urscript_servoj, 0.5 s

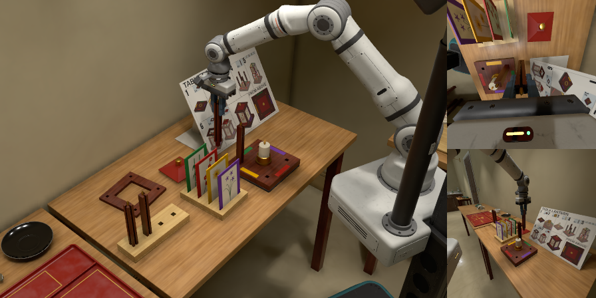R joints -35 41 81 0 57 102, 573 358 243, 0 0 -100, 92 38 1, 20. Torso joints 590. Base. Camera -717 1010 1193, 70 -37 -61, -46 -89 0
servoj([-0.6087, 0.7231, 1.4202, 0.0016, 0.9924, 1.7873])
rq_move(210)
set_torso([0.590])
set_base([0.000, 0.000, 0.0000])

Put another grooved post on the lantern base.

servoj([-0.4047, 0.6042, 1.7058, -0.0039, 0.8338, 1.5781])
rq_move(233)
